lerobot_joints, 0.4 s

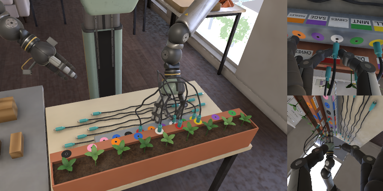R joints 85 93 -97 130 -31 12 -64, 471 -243 241, 44 67 -60, -82 2 -57, 27, tips 0 -23 145, 23 101 131, 0 21 147, -23 102 130. L joints 97 25 -122 98 -44 -27 66, 643 96 97, 54 -9 -84, 5 100 -7, 7, tips 0 14 143, 23 -78 145, 0 -11 146, -23 -79 144. Torso joints 748. Base. Camera 1162 -278 711, -70 32 -64, 36 93 7
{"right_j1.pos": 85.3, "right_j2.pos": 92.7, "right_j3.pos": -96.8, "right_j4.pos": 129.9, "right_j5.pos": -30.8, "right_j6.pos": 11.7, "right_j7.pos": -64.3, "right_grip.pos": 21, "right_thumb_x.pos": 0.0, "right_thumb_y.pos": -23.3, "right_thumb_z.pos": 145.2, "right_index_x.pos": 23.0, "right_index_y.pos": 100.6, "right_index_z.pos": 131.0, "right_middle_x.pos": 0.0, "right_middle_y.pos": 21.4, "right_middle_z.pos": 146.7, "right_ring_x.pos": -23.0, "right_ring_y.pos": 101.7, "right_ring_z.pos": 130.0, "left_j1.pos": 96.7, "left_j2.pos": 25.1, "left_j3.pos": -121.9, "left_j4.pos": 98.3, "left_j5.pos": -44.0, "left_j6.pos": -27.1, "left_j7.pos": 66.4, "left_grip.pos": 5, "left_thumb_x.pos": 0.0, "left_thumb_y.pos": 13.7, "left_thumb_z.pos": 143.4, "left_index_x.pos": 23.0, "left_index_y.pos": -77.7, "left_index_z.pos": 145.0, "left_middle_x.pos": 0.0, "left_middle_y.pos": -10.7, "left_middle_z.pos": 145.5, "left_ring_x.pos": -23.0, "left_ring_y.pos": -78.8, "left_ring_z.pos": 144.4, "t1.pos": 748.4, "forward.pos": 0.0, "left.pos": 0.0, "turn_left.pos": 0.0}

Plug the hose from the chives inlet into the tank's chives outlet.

{"right_j1.pos": 85.3, "right_j2.pos": 92.7, "right_j3.pos": -96.8, "right_j4.pos": 129.8, "right_j5.pos": -30.8, "right_j6.pos": 11.7, "right_j7.pos": -64.3, "right_grip.pos": 22, "right_thumb_x.pos": 0.0, "right_thumb_y.pos": -23.4, "right_thumb_z.pos": 145.1, "right_index_x.pos": 23.0, "right_index_y.pos": 103.3, "right_index_z.pos": 128.3, "right_middle_x.pos": 0.0, "right_middle_y.pos": 21.5, "right_middle_z.pos": 146.6, "right_ring_x.pos": -23.0, "right_ring_y.pos": 103.3, "right_ring_z.pos": 128.4, "left_j1.pos": 95.5, "left_j2.pos": 25.5, "left_j3.pos": -122.3, "left_j4.pos": 98.3, "left_j5.pos": -42.1, "left_j6.pos": -28.5, "left_j7.pos": 65.5, "left_grip.pos": 0, "left_thumb_x.pos": 0.0, "left_thumb_y.pos": -13.3, "left_thumb_z.pos": 128.1, "left_index_x.pos": 23.0, "left_index_y.pos": -78.1, "left_index_z.pos": 145.0, "left_middle_x.pos": 0.0, "left_middle_y.pos": 29.2, "left_middle_z.pos": 117.7, "left_ring_x.pos": -23.0, "left_ring_y.pos": -78.4, "left_ring_z.pos": 144.6, "t1.pos": 748.4, "forward.pos": 0.1, "left.pos": -0.1, "turn_left.pos": 0.0}
